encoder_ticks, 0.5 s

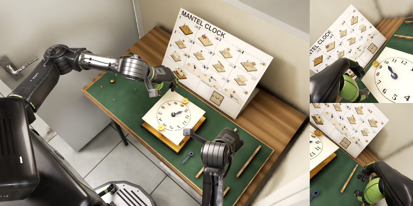R joints 31 36 -17 117 34 -97 26, 494 -250 129, 0 0 -100, 100 6 0, 29, tips 14 25 124, 24 69 126, 6 69 125, -10 40 66, -21 39 60. L joints 77 29 -76 101 51 -75 51, 537 44 147, 0 0 -100, -94 33 0, 35, tips 15 -22 124, 24 -72 125, 6 -72 125, -10 -40 66, -21 -39 60. Torso joints 464. Base. Camera 153 -343 1007, 32 39 -87, 68 -73 -8
2405,2459,1857,3382,2439,948,2342,29,14,25,124,24,69,126,6,69,125,-10,40,66,-21,39,60,2920,2382,1182,3196,2632,1192,2633,35,15,-22,124,24,-72,125,6,-72,125,-10,-40,66,-21,-39,60,464,0,0,2048

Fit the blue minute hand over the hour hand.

2342,2482,1836,3416,2614,1062,2106,30,15,25,124,24,69,126,6,69,125,-10,41,66,-21,39,60,2888,2576,1201,3309,2636,1203,2656,35,15,-22,124,24,-72,125,6,-72,125,-10,-40,66,-21,-39,60,465,0,0,2048
